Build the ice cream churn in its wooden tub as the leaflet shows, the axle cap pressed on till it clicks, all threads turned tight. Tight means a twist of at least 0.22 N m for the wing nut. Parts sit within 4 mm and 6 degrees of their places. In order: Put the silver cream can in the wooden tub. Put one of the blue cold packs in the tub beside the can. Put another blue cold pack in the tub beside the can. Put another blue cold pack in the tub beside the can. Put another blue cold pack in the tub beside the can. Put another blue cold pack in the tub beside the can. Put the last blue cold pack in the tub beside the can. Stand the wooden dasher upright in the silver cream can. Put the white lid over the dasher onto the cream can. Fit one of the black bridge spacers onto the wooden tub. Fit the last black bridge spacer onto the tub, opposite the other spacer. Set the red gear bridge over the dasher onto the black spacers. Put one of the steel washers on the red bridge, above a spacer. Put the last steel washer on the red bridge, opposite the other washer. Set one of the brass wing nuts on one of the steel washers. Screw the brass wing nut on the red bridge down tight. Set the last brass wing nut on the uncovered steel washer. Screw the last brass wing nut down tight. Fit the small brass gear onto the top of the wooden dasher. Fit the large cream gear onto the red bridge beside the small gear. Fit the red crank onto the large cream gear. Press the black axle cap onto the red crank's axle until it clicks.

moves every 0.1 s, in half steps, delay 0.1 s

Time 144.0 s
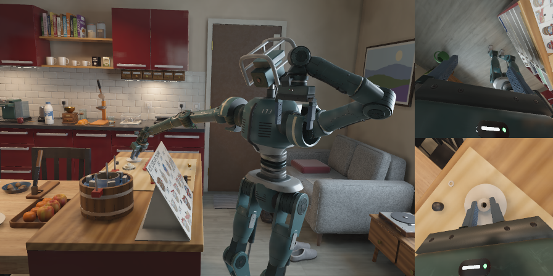C511 R385632735457585531559500581026e474559694 L572535495499600500437499578110e639515495

R506436460498490496500
R505436427497484495500
R508442408497480495500
R508452399499478494500
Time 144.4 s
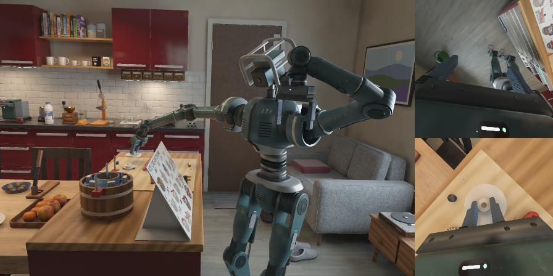C511 R386618724457586527552499586026e481548704 L572535495499600500437499578110e639515495

R508460395498476492500
R506466391497476493500
R508468390497476493500
R508466390497476495500
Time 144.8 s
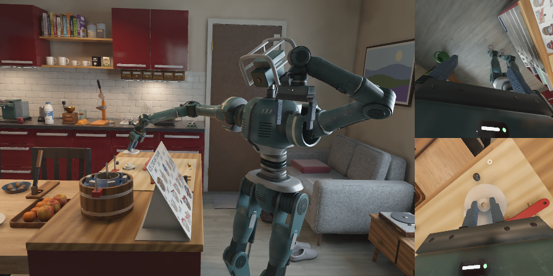C511 R387610701458589518536498593026e483546705 L572535495499600500437499578110e639515495

R508466390497474495500
R508468390497474495500
R508466390498476496500
R508466390498476496500
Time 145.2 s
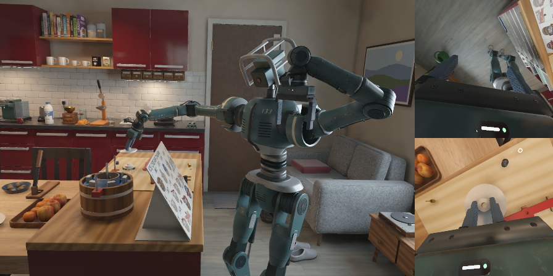C511 R389603681458590510520498598026e481546704 L572535495499600500437499578110e639515495

R509466392496476497500
R509466392496476497500
R509466392497474499500
R509466392497474499500e470494463
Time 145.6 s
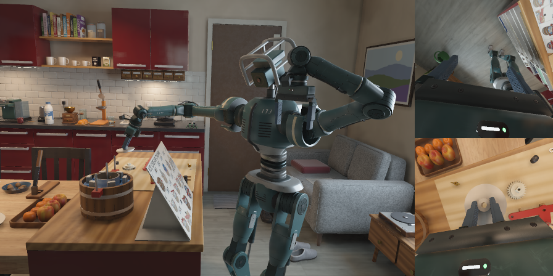C511 R391596657459591501501499600026e476547698 L572535495499600500437499578110e639515495

R509466392497476499500e469492457
R507466393498476501500e469494453
R509466392498476501500
R509464392496476502500
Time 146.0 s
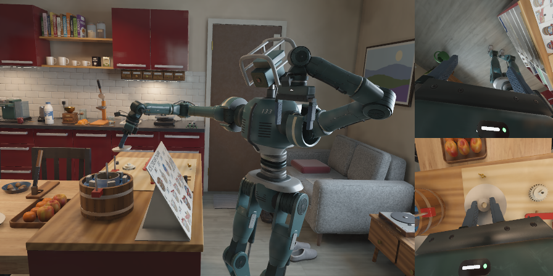C511 R393588633460591492482501598026e469546688 L572535495499600500437499578110e639515495

R510466394496476502500
R509466392497474504500
R509464392497474504500
R509464392497476504500
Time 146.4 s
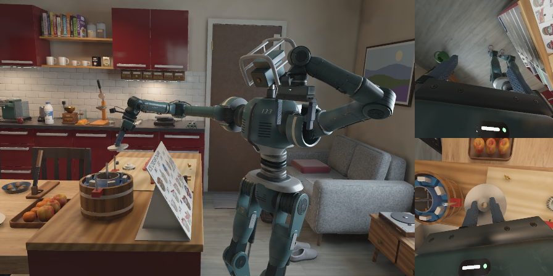C511 R395581610461591483464502593026e463545676 L572535495499600500437499578110e639515495

R509464392496476506500
R509468392496476506500
R509470392496476506500
R508474390497476508500
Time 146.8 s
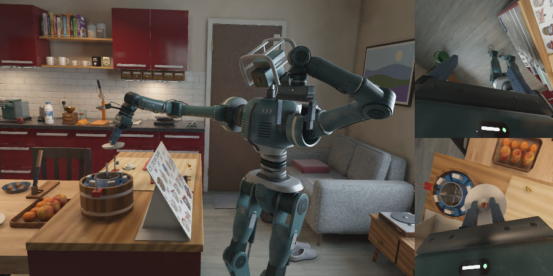C511 R396573586462589474447503585026e459543660 L572535495499600500437499578110e639515495

R509482387497476508500
R509494392497476508500
R508514408497480508500
R505532431496484506500
